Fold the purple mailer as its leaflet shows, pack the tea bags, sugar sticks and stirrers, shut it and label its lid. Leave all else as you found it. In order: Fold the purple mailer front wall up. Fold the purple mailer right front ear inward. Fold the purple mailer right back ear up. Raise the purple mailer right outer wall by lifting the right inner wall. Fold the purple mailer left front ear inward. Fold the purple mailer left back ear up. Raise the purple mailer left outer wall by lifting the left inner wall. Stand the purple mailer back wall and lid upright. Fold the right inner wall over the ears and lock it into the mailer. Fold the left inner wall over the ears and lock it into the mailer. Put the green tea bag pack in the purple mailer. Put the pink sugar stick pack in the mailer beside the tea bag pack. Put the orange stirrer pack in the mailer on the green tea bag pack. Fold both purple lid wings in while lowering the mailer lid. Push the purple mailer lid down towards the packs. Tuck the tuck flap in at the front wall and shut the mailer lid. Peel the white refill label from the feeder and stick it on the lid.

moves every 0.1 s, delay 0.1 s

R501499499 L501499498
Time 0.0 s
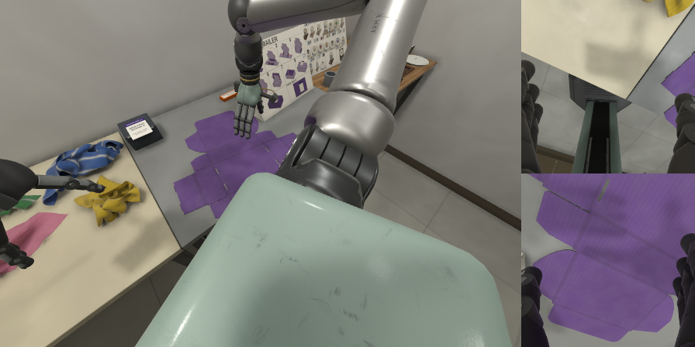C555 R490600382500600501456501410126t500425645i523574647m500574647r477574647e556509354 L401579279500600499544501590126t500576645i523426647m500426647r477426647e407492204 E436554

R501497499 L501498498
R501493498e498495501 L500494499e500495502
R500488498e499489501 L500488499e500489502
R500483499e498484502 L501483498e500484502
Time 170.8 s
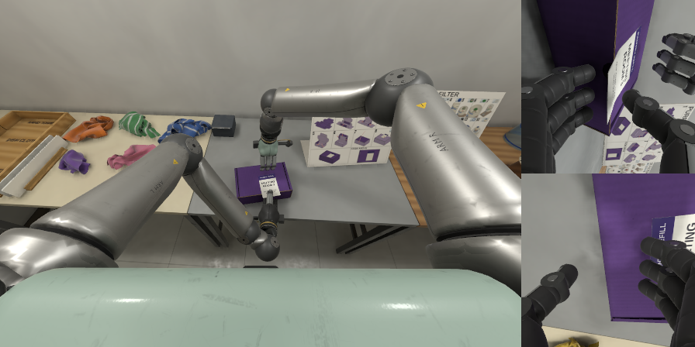C556 R503651370493599510514511402059t500461645i523538646m500538646r477537646e560547322 L508662328508540591500409540024t500522645i523480647m500480647r477479646e450579316 E500556

R500512501 Lt500494500i500505500m500505500r500505500
R500507499 L500499499t500494500i500505500m500505500r500505500
Lt500494500i500506500m500505500r500505500
R500502498 Lt500494500i500506500m500505500r500505500e494502500
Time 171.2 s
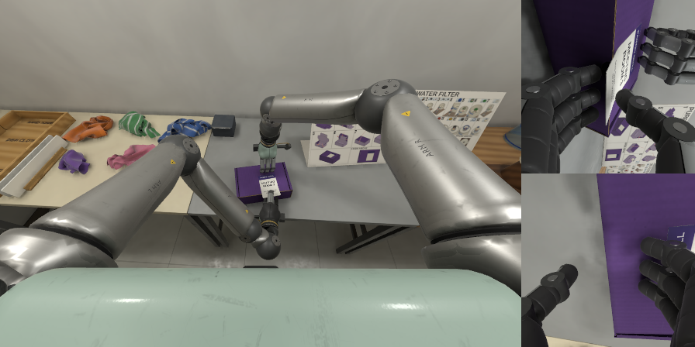C556 R503657371493599509514510402059t500461645i523538646m500538646r477537646e558550322 L508662329508540591500409541012t500516645i523485647m500486647r477485646e448579315 E500556

Ri500500501 L500500500t500494500i500506500m500506500r500505500
Lt500494500i500507499m500506500r500505500
Lt500495500i500508499m500506500r500505500
Ri500502501 Lt500499500r500505500e495503499
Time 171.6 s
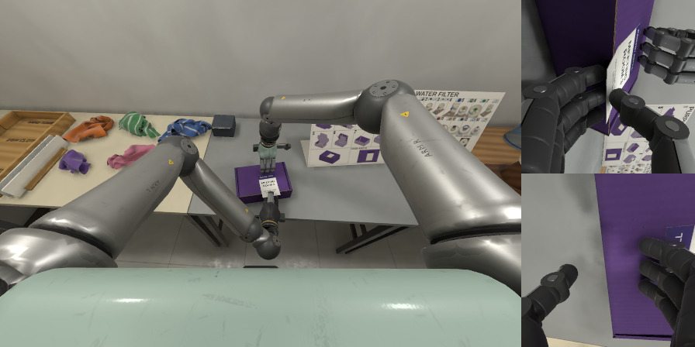C556 R503657371494599509515510402059t500461645i523536646m500538646r477537646e558551322 L508662329508540591500409541000t500509645i523489648m500492647r477491647e447580315 E500556

Lt500496498i500504498m500502498r500500499
Lt500492496i500504498m500503498r500502499
Ri500503501 Lt500488494i500506497m500505497r500503498
Ri500504501 Lm500507497r500504498
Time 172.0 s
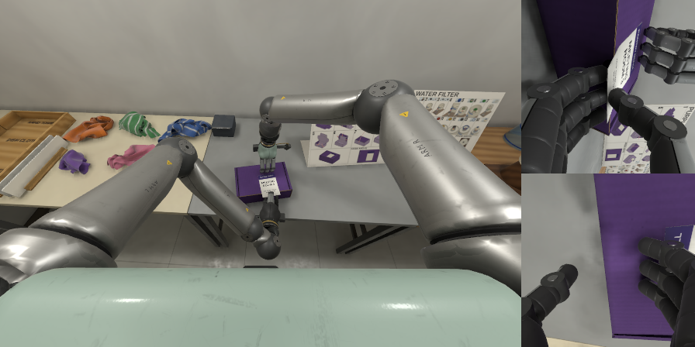C556 R503657371494599509515510402059t500461645i523536646m500538646r477537646e557551322 L508662329508540591500409541000t500508645i523491647m500493647r477493646e446581315 E500556

Ri500504502 Li500507497m500509497
Li500508497m500509496
Ri500505502
L500497500t500492496m500509496
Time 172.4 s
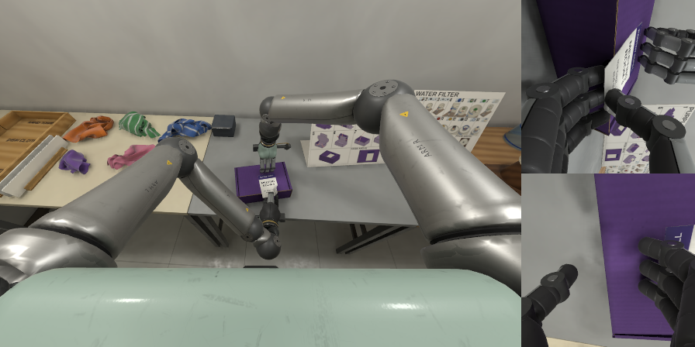C556 R503657371494599509515510402059t500461645i523536647m500538646r477537646e557551322 L508662329508540591500409541000t500506644i523491647m500492647r477496645e446581315 E500556

L500491500
Ri500506501 L500487502
L499487504498500500500t500494497i500501499
L499487506496500500500t500497499i500498500m500507497r500498501
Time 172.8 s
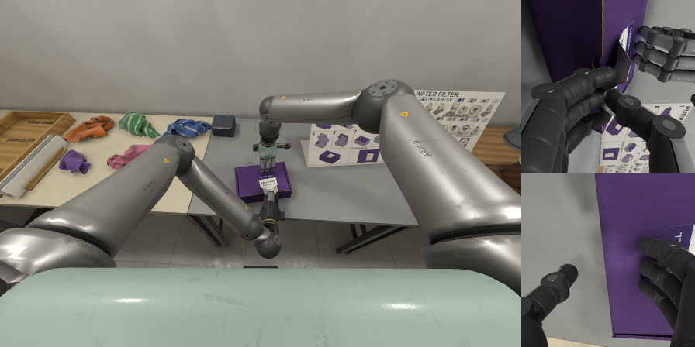C556 R503657371494599509515510402059t500461645i523536647m500538646r477537646e557551322 L508659330508540591500409541000t500505644i523498645m500492647r477496644e445579316 E500556

L499486508494500499500t500499500i500497501m500506498
L499487508494501499500
Ri500507500 L498490506496501499500
L499494503498500500500
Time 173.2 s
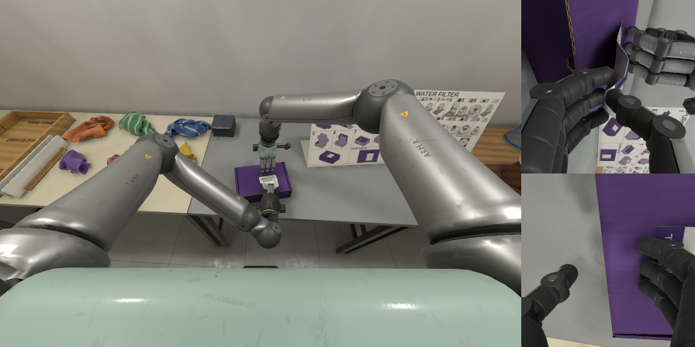C556 R503657371494599509515510402059t500461645i523537647m500538646r477537646e557551322 L508653333508548587499412548000t500506645i523496645m500492647r477495645e434579316 E500556

L500497501
Ri500507501
hold
hold
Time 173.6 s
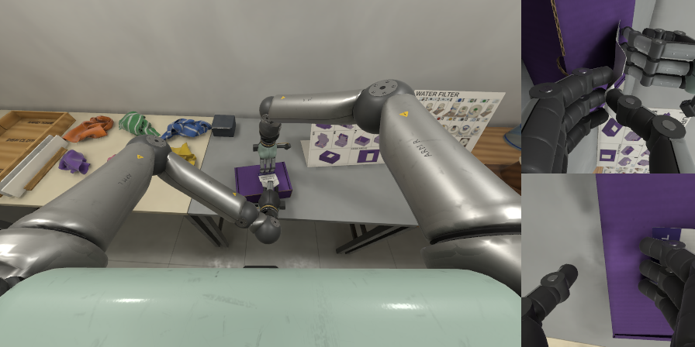C556 R503657371494599509515510402059t500461645i523537646m500538646r477537646e557551322 L508652334508550586499413550000t500507645i523495646m500492647r477495645e431579315 E500556

R500491497 L500499501m500505498r500499500
R501480496 L500499504501500500500t500499500m500504498r500499501
R501476494i500499500e509483501 L499498509502500500500
R502481490i500496499e508485500 L498499512502500500500i500499500
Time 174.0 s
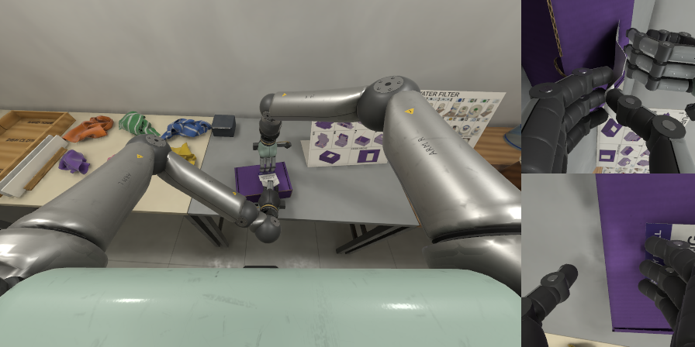C556 R503653371494599510515510402059t500461645i523543647m500538646r477537646e559548321 L508652335508549587499413549000t500507645i523495646m500492647r477494645e431579315 E500556

R502489493i500495499 L498501511502500500500
R500495497 L498503509502500500500
Ri500498500 L499506505502500500500
L500507500
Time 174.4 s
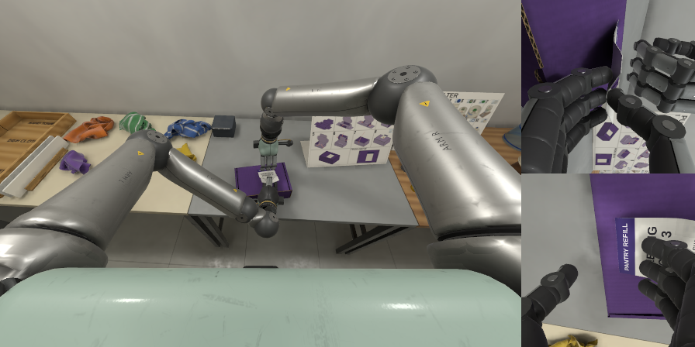C556 R503649368493599510515511402059t500461645i523539646m500538646r477537646e561545322 L507653340509546588499411546000t500508645i523495646m500493647r477494646e432576317 E500556

L500504498501500500500
L500501498t500498499
hold
R500499498
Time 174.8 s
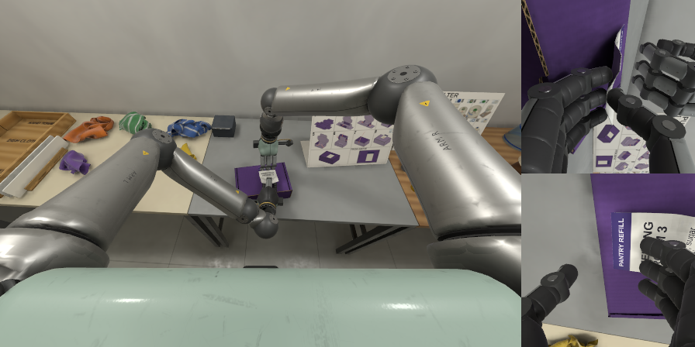C556 R503648368493599510515511402059t500461645i523538646m500538646r477537646e561544321 L507655340509545589499411545000t500508645i523494646m500493647r477494646e434576317 E500556

hold
hold
hold
R500509508501500498500
R499519517501500496500
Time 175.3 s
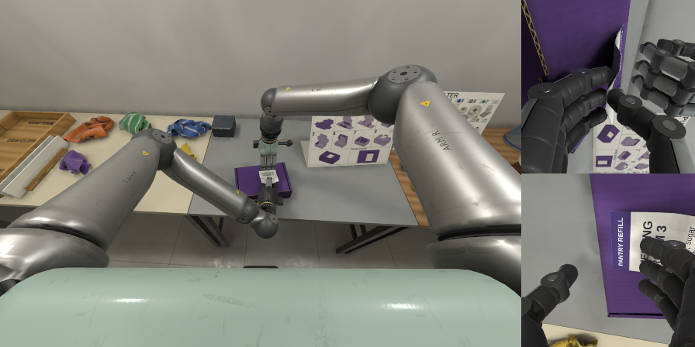C556 R503648368493599510514511402059t500461645i523538646m500538646r477537646e562544321 L507655340508545589499411545000t500508645i523494646m500493647r477494646e434576317 E500556

R498521514500500496500
R498516507
R500511501
R501506499501500500500
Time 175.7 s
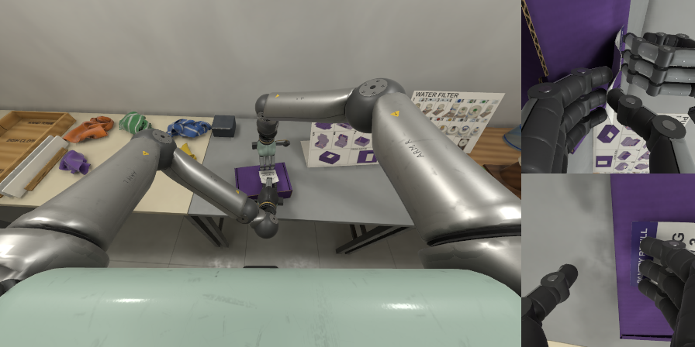C556 R503657374498600510515510402059t500461645i523538646m500538646r477537646e553550321 L507655340508545589499411545000t500508645i523494646m500493647r477494646e435576316 E500556

R501504499
hold
Rm500500501r500501501
hold
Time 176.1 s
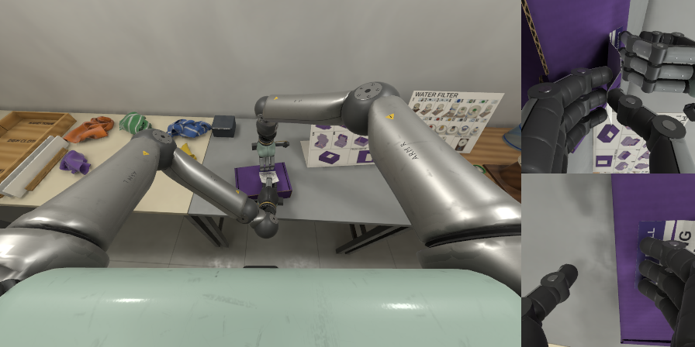C556 R502658375498599510515510402059t500461645i523537646m500537646r477537646e551552322 L507655341508545589499411545000t500508645i523494646m500493647r477494646e434576317 E500556

Lm500503499
Lt500499500m500501500
Rm500501501 Lt500501500m500499500
Ri500501501r500502501 Li500499500r500499500
